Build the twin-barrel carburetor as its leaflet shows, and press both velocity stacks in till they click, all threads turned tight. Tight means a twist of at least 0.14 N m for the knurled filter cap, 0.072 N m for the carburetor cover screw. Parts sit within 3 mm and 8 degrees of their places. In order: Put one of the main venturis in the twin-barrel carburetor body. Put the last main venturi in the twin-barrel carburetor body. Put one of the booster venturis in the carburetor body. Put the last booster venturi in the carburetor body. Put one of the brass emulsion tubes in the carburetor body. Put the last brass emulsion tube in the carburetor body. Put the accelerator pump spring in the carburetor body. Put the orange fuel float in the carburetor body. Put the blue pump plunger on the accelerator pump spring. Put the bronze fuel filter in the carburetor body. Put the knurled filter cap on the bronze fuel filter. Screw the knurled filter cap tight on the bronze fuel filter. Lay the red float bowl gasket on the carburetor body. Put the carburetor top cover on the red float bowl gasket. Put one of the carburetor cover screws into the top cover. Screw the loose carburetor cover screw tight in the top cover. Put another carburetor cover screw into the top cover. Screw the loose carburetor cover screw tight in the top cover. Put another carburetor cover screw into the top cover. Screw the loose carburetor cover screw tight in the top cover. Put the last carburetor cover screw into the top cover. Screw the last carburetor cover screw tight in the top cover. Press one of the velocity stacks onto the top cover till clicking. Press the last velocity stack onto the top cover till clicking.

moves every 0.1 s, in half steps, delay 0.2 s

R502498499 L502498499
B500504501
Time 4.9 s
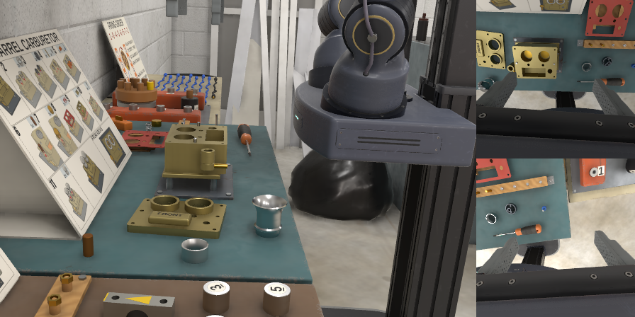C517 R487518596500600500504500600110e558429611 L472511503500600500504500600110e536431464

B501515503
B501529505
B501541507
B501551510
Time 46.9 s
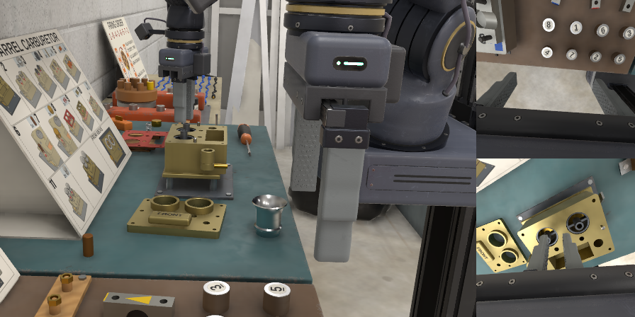C517 R477556489500600500534500594020e517437519 L516538333500600500497500600110e548436391

R486516592500484500500
R486520592500482500500
R488522592500482500500
R487524588501482502500
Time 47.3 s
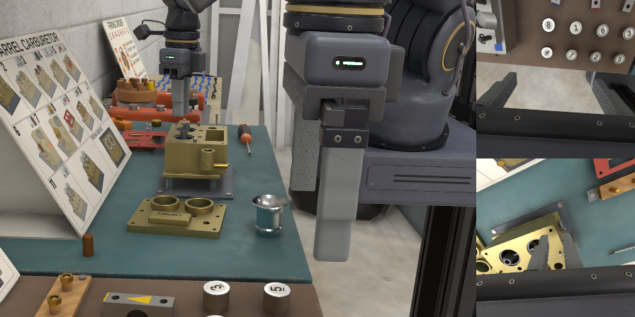C517 R473560508501600500523500597020e514438531 L516538334500600500497500600110e548436391

R487524579501484502500
R491522567500484500500
R492520560500484500500
R493520551501484502500
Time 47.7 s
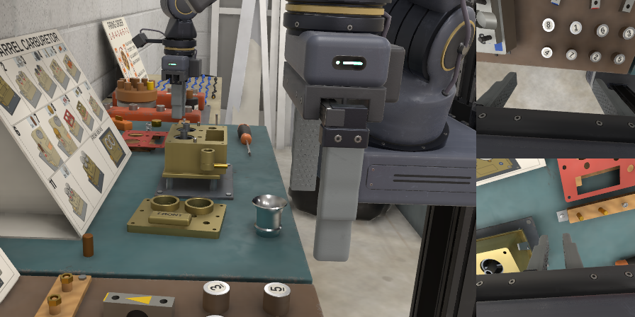C517 R470565525500600500510500599020e511441541 L516538333500600500497500600110e548436391

R495520539501484502500
R499516524500488500500
hold
R502500504
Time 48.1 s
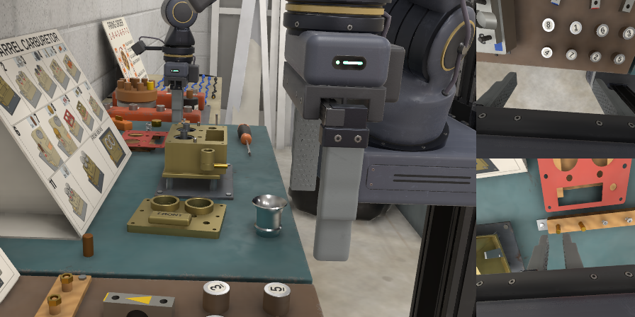C517 R469569534500600500499500600020e508444547 L516538334500600500497500600110e548436391

hold
hold
R502516499500500500503
R502534499
R503536501
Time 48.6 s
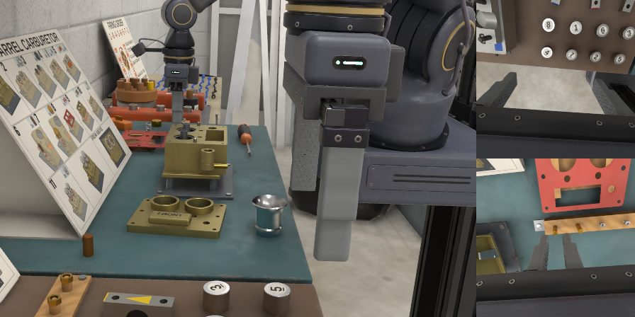C517 R469570534500600500498500600020e507445546 L516538334500600500497500600110e548436391

R503526501501500502500
R503512501
R503504501
hold
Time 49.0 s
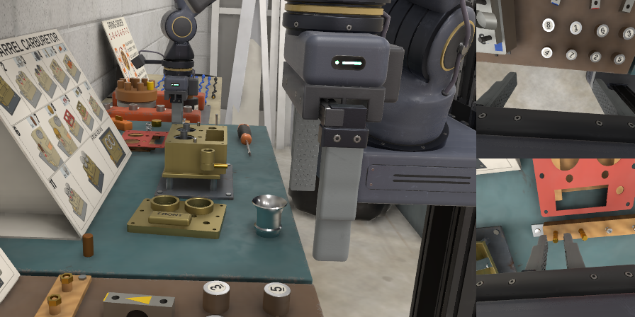C517 R469577534500600500498500600023e503448545 L516538334500600500497500600110e548436391

hold
hold
hold
R503498501500500500477
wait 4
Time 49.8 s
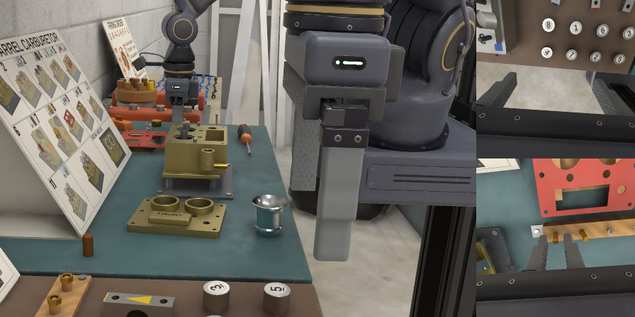C517 R469577534500600500498500600016e503448545 L516538334500600500497500600110e548436391

hold
R501490502
R501474502
R503454497
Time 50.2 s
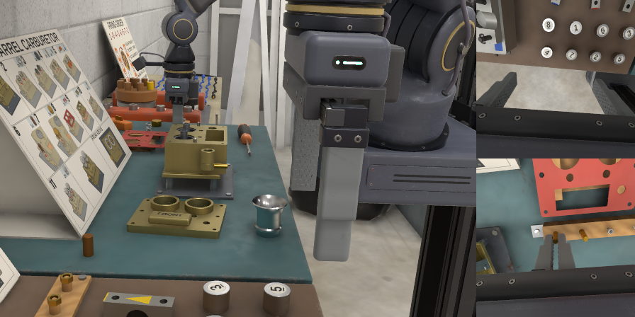C517 R469577534500600500498500600007e503448545 L516538334500600500497500600110e548436391

R504440490e541470511
R511436474
R517434452
R522440432
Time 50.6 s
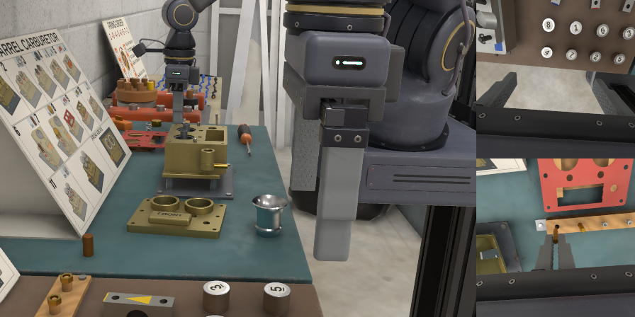C517 R470566532499600500498500600007e512441546 L516538334500600500497500600110e548436391

R527448419
R529458412
R529466412
R528472410
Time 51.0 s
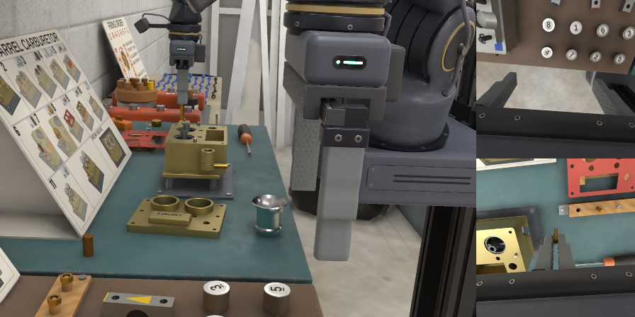C517 R475554516499600501498499600007e520435540 L516538333500600500497500600110e548436391

R529480412
R527486415
R525494425
R523502436
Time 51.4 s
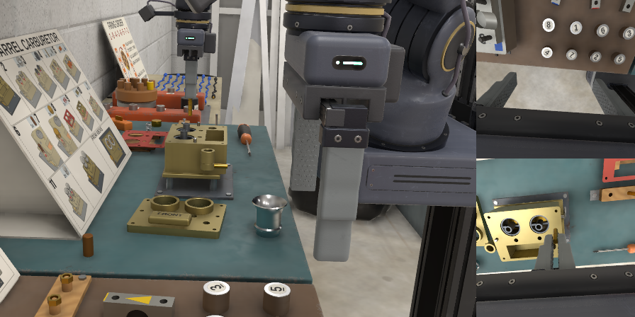C517 R481548496500600501498499600007e522433531 L516538333500600500497500600110e548436391

R519508447
R513516462
R509522479
R504518494
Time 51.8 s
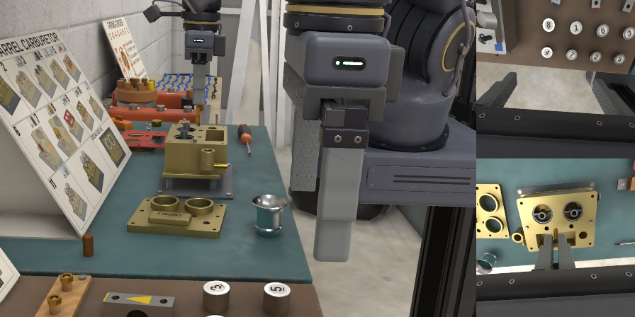C517 R485549483500600501498499600007e521435523 L516538333500600500497500600110e548436391

R503508501
hold
hold
R501504502
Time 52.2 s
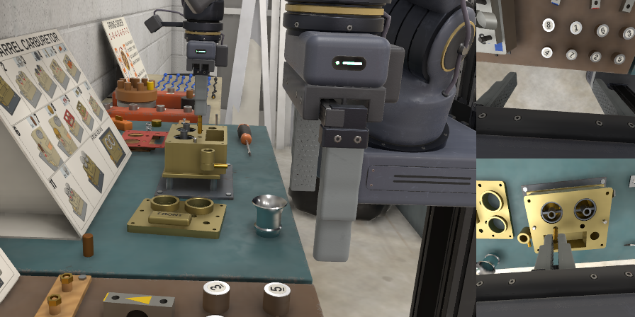C517 R485553481500600500498500600007e520436521 L516538334500600500497500600110e548436391

R501510502
R502508504
R503506503
R503504501
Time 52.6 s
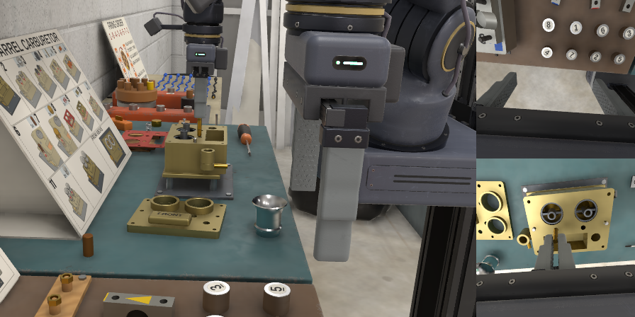C517 R485554481500600500498500600007e519436520 L516538333500600500497500600110e548436391

R503504501
hold
hold
hold
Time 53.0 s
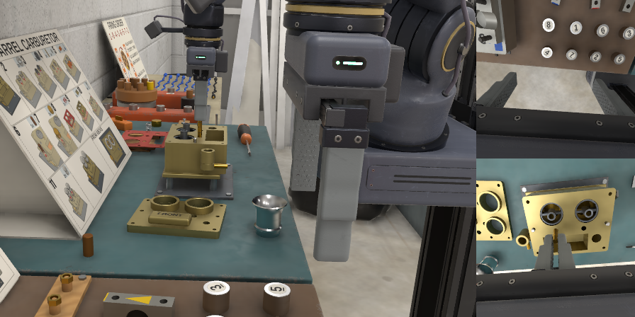C517 R485555481500600500498500600007e518437520 L516538333500600500497500600110e548436391

R501510502
R501520502
R501524502
R503524501
R503522503
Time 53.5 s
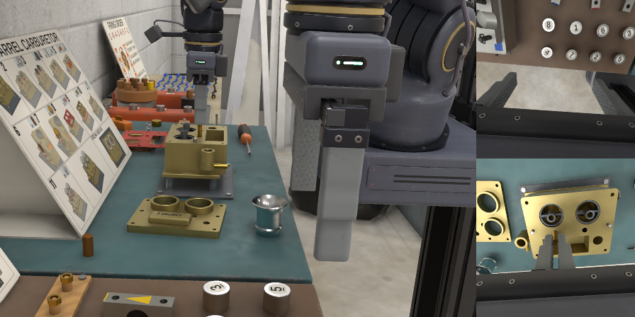C517 R485558481500600500498500600007e516438518 L516538333500600500497500600110e548436391

R501518502
R501510502
hold
hold
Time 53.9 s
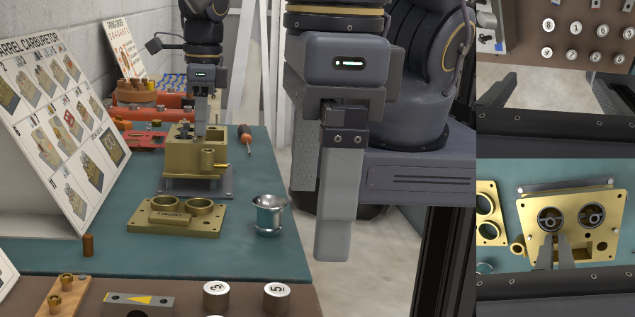C517 R485563481500600500498500600007e514440516 L516538333500600500497500600110e548436391

R501500502500500500510
R501500502500500500509
hold
hold
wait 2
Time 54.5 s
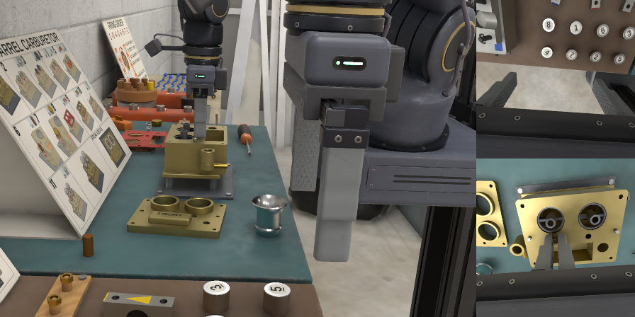C517 R485563481500600500498500600016e514440516 L516538333500600500497500600110e548436391

R502486504
R501468508
R496462528
R487474557
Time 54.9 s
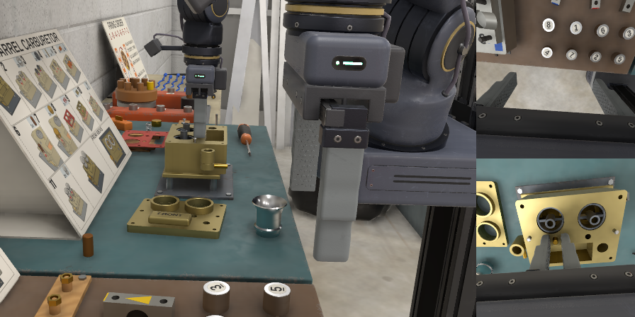C517 R485561481500600500498500600016e516438518 L516538333500600500497500600110e548436391

R481490584
R478504598
R477510601
R476514603
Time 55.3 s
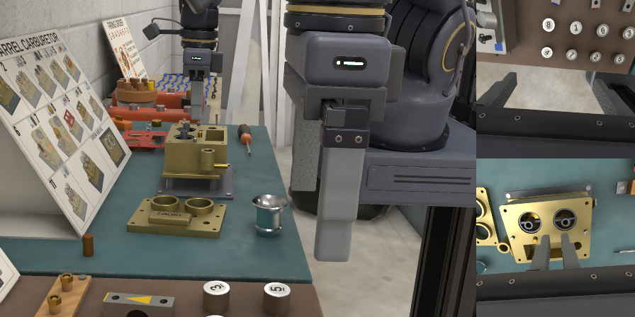C517 R482557495500600500498500600016e517436529 L516538334500600500497500600110e548436391

R476518603
R477522601
R477522596
R477522592
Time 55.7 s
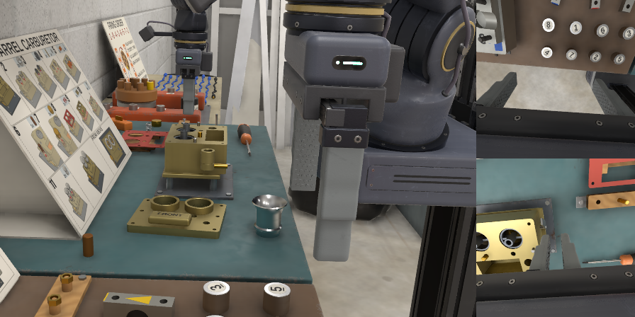C517 R476561517500600500498500600016e515438541 L516538334500600500497500600110e548436391

R480522582
R483522570
R488520559
R491520547500500500500
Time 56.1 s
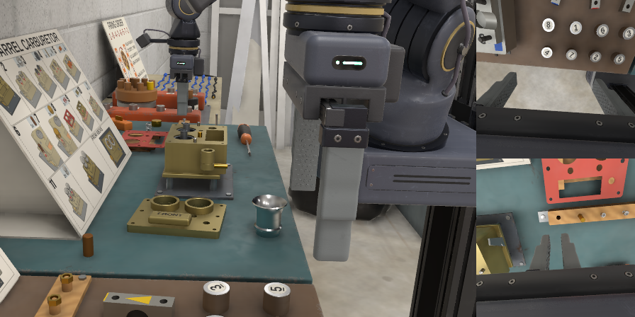C517 R471566536500600500498500600016e512442550 L516538334500600500497500600110e548436391

R494514528
R499506513
hold
hold
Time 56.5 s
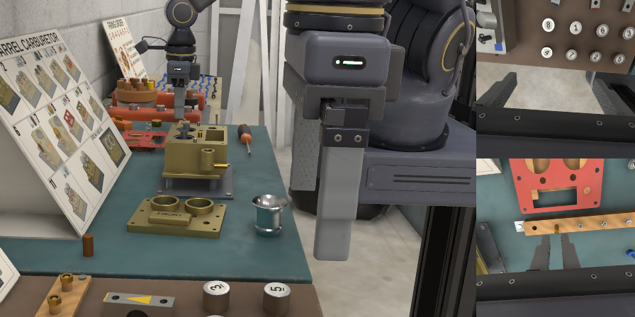C517 R469570545500600500498500600016e510445554 L516538334500600500497500600110e548436391

hold
R502518499500500500507
R502534499
R501534502
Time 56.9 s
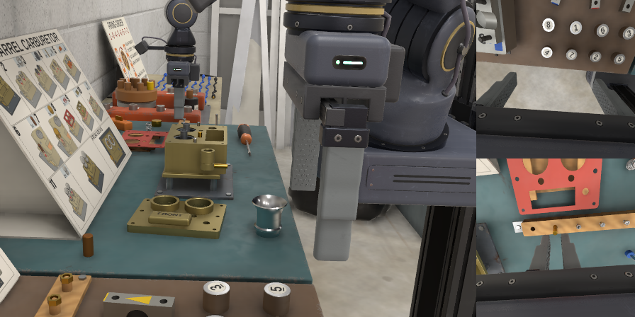C517 R469571545500600500498500600016e509445553 L516538334500600500497500600110e548436391

R501526502
R503514501
hold
hold
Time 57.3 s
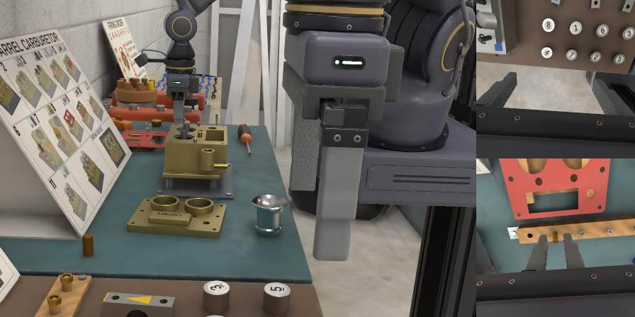C517 R469577545500600500498500600023e505449553 L516538334500600500497500600110e548436391

hold
R500500500500500500478
hold
hold
hold
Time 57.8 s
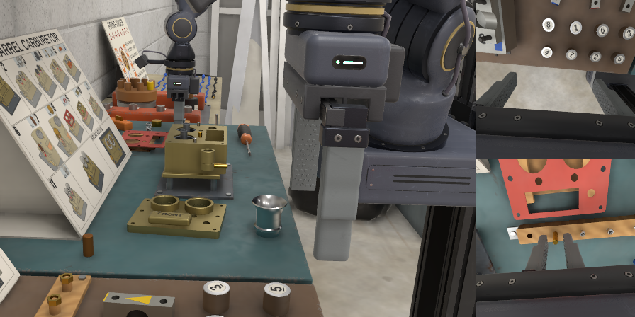C517 R469577545500600500498500600022e504449553 L516538334500600500497500600110e548436391

hold
hold
R503496501
R503482501
R502466499
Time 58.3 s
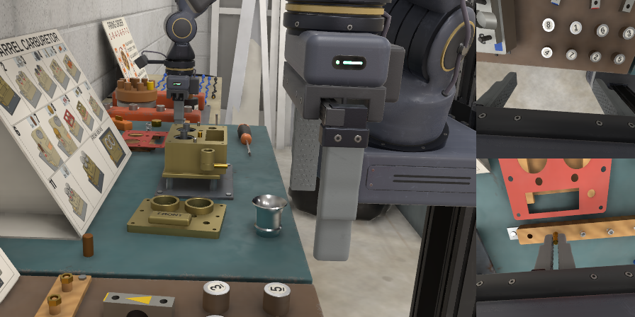C517 R469577545500600500498500600007e505449553 L516538334500600500497500600110e548436391

R506454484
R512448467
R520446448
R524446432
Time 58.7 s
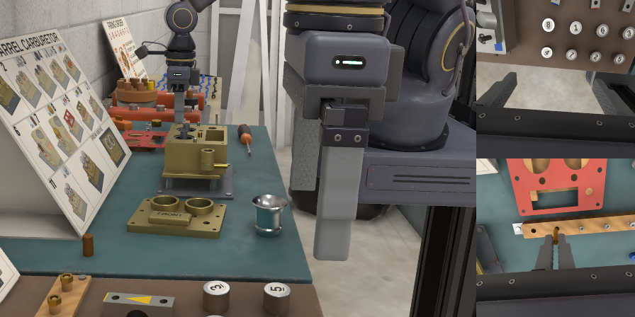C517 R470569542500600500498500600007e511443551 L516538334500600500497500600110e548436391

R525448425
R526450422
R527454419
R528454417
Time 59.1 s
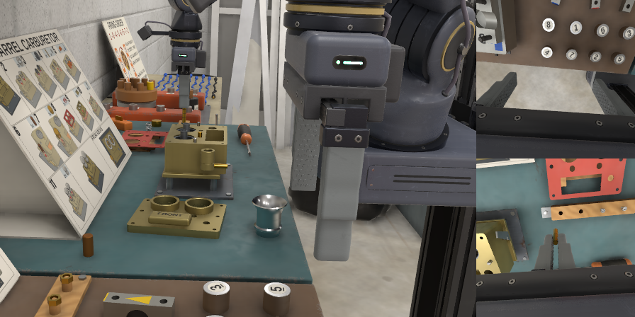C517 R474557527500600500498500600007e519436545 L516538333500600500497500600110e548436391

R529460419
R527468419
R524480427
R523490434
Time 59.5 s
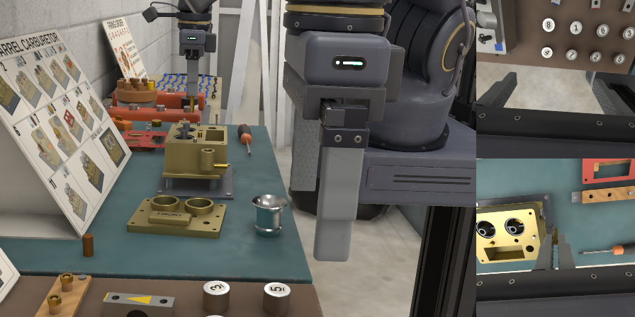C517 R480548508500600500498500600007e525432538 L516538333500600500497500600110e548436391

R520506448
R514522462
R509528479
R504526494
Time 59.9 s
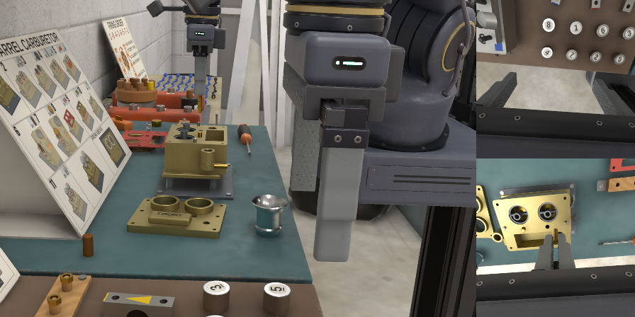C517 R485548495500600501498499600007e523433531 L516538333500600500497500600110e548436391

R503516501
hold
hold
hold
